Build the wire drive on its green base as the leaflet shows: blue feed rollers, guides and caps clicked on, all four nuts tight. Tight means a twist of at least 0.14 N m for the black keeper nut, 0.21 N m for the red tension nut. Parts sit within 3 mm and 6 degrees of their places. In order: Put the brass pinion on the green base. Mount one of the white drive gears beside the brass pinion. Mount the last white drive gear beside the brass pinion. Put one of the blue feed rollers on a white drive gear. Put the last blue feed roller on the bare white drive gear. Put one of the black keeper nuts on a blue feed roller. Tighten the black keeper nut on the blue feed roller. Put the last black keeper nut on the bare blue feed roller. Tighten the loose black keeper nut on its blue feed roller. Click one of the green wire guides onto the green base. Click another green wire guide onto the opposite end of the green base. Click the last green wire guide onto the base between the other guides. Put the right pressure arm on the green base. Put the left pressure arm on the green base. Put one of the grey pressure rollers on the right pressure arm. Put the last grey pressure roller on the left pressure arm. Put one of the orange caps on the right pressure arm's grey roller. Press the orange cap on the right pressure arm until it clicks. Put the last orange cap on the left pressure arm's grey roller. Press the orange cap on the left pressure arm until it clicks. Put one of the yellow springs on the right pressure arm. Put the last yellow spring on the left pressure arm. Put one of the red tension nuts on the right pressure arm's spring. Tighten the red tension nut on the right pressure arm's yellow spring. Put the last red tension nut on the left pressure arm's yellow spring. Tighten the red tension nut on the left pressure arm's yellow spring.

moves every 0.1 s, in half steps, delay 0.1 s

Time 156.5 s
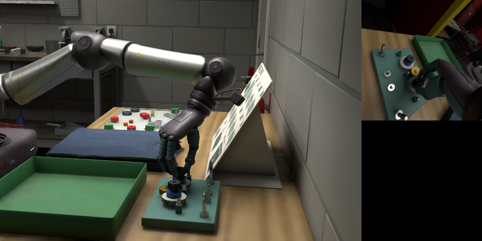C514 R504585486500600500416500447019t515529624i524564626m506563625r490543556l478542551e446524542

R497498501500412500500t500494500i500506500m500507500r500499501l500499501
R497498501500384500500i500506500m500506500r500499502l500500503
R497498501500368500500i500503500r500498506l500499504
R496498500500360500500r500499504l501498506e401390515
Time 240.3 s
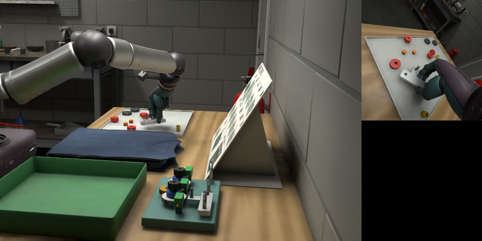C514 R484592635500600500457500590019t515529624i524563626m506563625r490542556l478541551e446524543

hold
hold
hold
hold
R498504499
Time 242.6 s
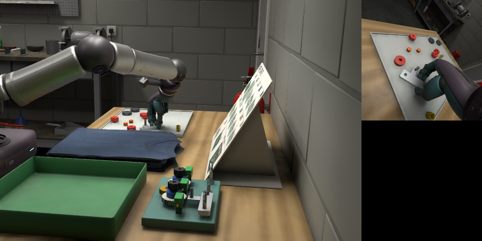C514 R484596634499600500455500589025t515526624i523566626m506566625r490542556l478541551e447526543

R497478497501548498500t500498500i500503500m500503500r500499506l500499503
R497480497501564498500r500499504l501498504
R496482498500576500500l501499504
R495484498500584500500r500500502l501499504
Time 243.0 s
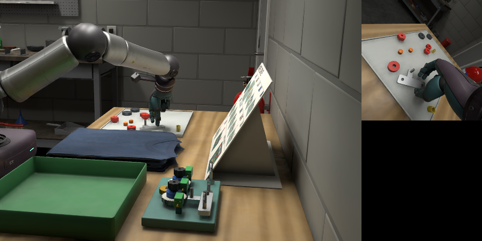C514 R484592634500600500482500598032t515523624i523570626m506570625r490540562l478539556e443518539

R495486498500586500500r500500502
R495488498501588498500r500500502
R495490498501588498500r500500502l500500501
R497490497501588498500r500500502
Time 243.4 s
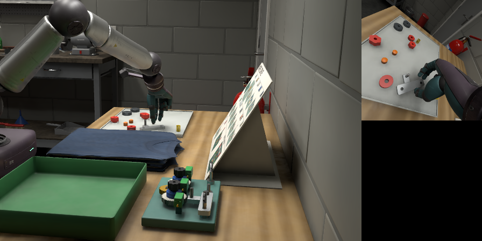C514 R483591634500600500532500595032t515523624i523570626m506570625r490540564l479539559e431503542

R497490497500588500500
R497488497500588500500e394444619
R496488498501588498500e400462617
R496488498499588497500e405478615
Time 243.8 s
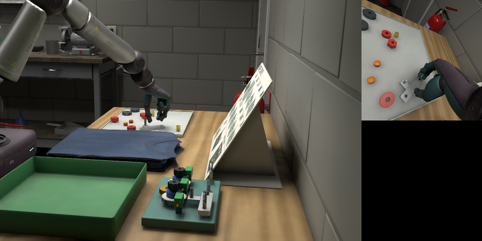C514 R483590634499600500575501567032t515523624i523570626m506570625r490540566l478539559e414490559

R497490497499588497500e414492615
R499490497499590497500
R499490497499590497500
R496492498496590498500
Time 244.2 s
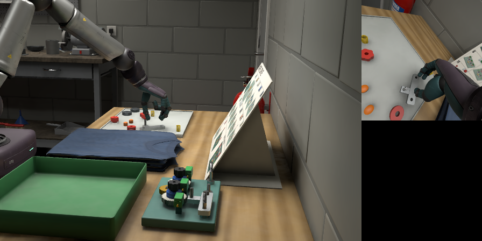C514 R483588633499600501598500521032t515523624i523570626m506570625r490540566l478539559e400487577

R496494498496590498500
R496496498496590498500
R496498498496590498500
R495500498497590501500
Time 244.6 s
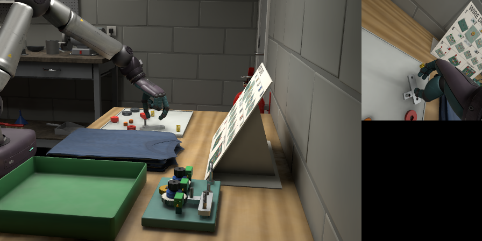C514 R483587633500600501595500469032t515523624i523570626m506570625r490540566l478539559e393492591

R494502499497588501500
R494504499497584501500
R494508499497574501500
R495508498499562502500
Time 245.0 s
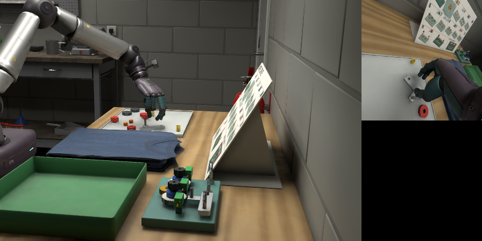C514 R482588633501600500568500427032t515523624i523570626m506570625r490540566l478539559e395500601

R497510497499546502500
R497512497500530500500
R498512499500516500500
R498510499
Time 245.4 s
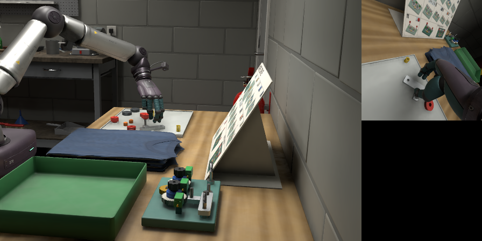C514 R482590633500600500547500411032t515523624i523570626m506570625r490540566l478539559e399507606

hold
hold
hold
R497510497
R497520497
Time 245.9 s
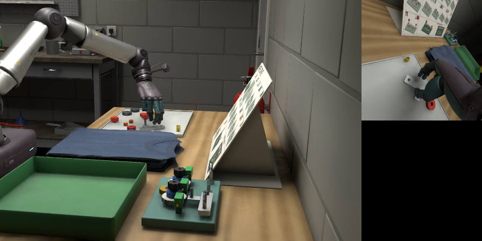C514 R482591633500600500545500411032t515523624i523570626m506570625r490540566l478539559e400509607

R497528497500498500500
R496526498
R498520499
R498514499
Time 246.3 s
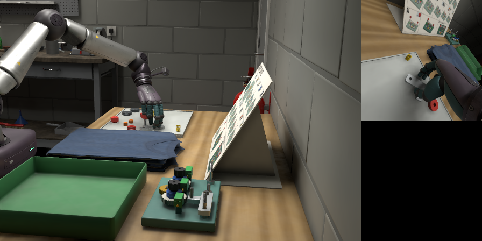C514 R482595633500600500546500411032t515523624i523570626m506570625r490540566l478539559e400510608

hold
hold
hold
Rt500505500i500494500m500495500
hold
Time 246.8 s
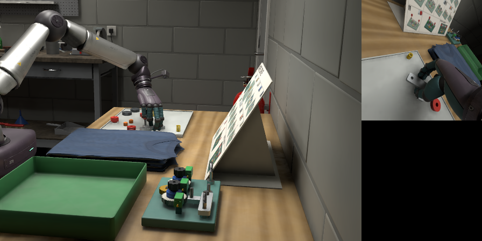C514 R482597633500600500546500411032t515523624i523570626m506570625r490540566l478539559e400511608

Rt500505500i500494500m500495500
Rt500504500i500493500m500495500
Rt500504500i500494500m500495500
Rt500501500i500498500m500499500
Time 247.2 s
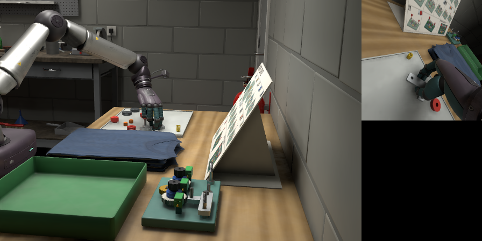C514 R482597633500600500546500411022t515527625i524564626m506565626r490540566l478539559e400511608

Rt501508498i499496498m500497498l501500499
Rt501516495i499493497m500495497r500500497l501500497
Rt502521493i498490496m500492496
R499490497r500500497
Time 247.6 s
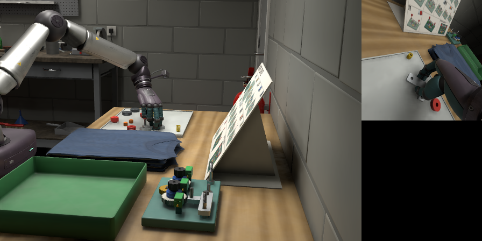C514 R482597633500600500546500411019t515529624i524563626m506563625r490540564l479539558e400511608

R499480493t502519494i498489496m499491496r500500497l501501497
R503468477
R510460454r500500497
R518458425500498500500i499489497m500491497r500501497l500500498
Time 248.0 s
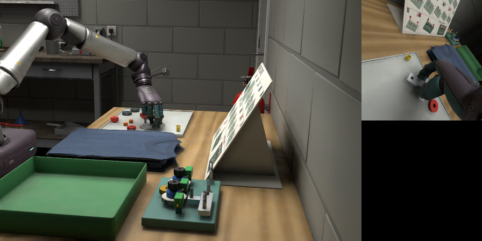C514 R483594631500600500546500411019t515529624i523563625m506563625r490540561l479540555e400509608

R525456399500496500500
R530458373500494500500r500501497l500500498
R536460356500490500500
R539464342500488500500
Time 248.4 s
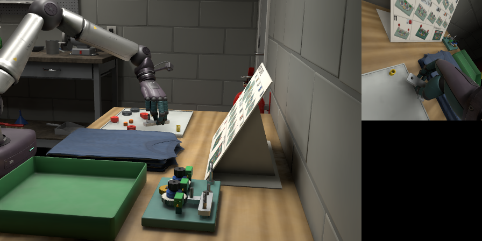C514 R487587614500600500548500412019t515529624i524563626m506563625r490541558l479540552e399501600

R539466338500486500500r500501499l500501499
R540470336500482500500
R540472336500480500500
R540474336500476500500r499501499l500501499
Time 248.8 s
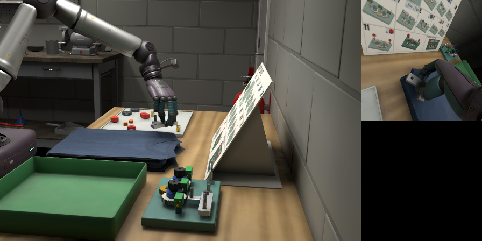C514 R495582587499600500556500417019t515529624i524563626m506563625r490542556l478541551e400493588

R540474336499474497500
R540476336499472497500
R538478335499470497500
R538482335500468500500
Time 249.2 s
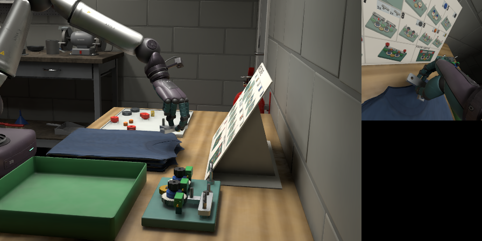C514 R502578560500600500568500427019t515529624i524563626m506563625r490542556l478542551e402487575

R540482336500464500500
R540484336501462498500
R541484334501458498500
R541488334501456498500
